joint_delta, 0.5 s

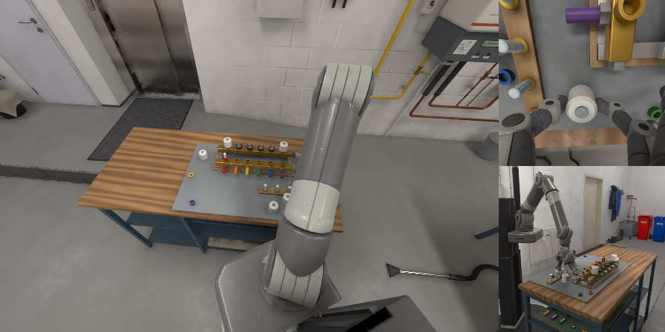R joints 39 40 -5 106 -2 37 -26, 449 -369 69, 2 -1 -100, 84 -55 2, 36, tips 0 -31 175, 30 115 165, 0 28 177, -30 111 168. Torso joints 837. Base. Head -22 51. Camera 11 127 861, 59 -24 -77, -38 -92 0

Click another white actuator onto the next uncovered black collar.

R499490498502495512498485t500520493i500484510m500469488r500497501 B500500500
